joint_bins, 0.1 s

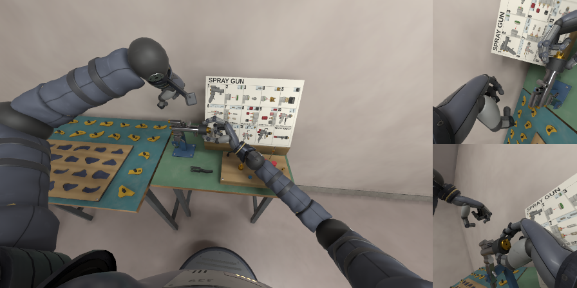R joints 31 18 -49 90 -8 19 103, 535 102 1019, -2 100 -2, 78 2 63, 35, tips 15 22 124, 24 72 125, 6 72 125, -10 40 66, -21 39 59. L joints 91 46 -70 117 52 -101 29, 549 228 1122, 17 49 -85, -94 33 0, 18, tips 17 -24 106, 17 -70 107, 6 -43 75, -10 -40 66, -22 -39 60. Torso joints 684. Base. Camera 130 11 1394, 67 8 -74, 12 -99 0

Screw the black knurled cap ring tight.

141 138 114 142 153 92 153 47 128 129 127 128 127 128 128 127 128 128 128 128 128 128 128 128 128 128 128 128 129 128 46 128 128 128 128 128 128 128 128 128 128 128 128 128 128 128 128 128 128 128
